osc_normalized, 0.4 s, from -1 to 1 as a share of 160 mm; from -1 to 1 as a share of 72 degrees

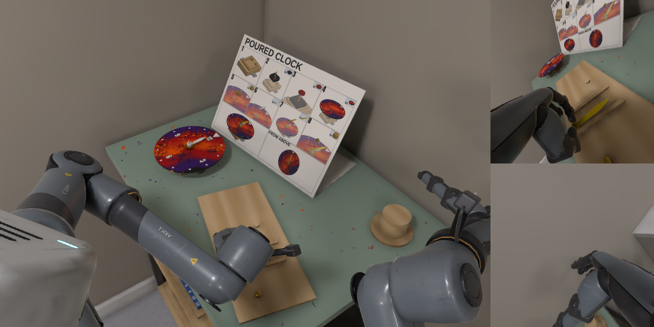R 636 -27 353, 67 73 -16, 70 -68 -21, 96, tips 17 -13 122, 29 106 123, 6 107 125, -18 107 121. L 416 244 43, -1 0 -100, -35 -94 0, 1, tips 17 -32 108, 25 -55 109, 6 -44 65, -13 -42 58. Camera 129 -144 783, 46 57 -68, 77 -63 -1

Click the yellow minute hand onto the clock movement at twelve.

[0.000, 0.000, 0.000, 0.000, 0.000, 0.000, -1.00, 0.000, 0.000, 0.000, 0.000, 0.000, 0.000, 0.000, 0.000, 0.000, 0.000, 0.000, 0.000, 0.081, 0.245, 0.110, -0.009, 0.008, 0.019, 0.99, 0.000, 0.000, 0.000, 0.000, 0.000, 0.000, 0.000, 0.000, 0.000, 0.000, 0.000, 0.000]
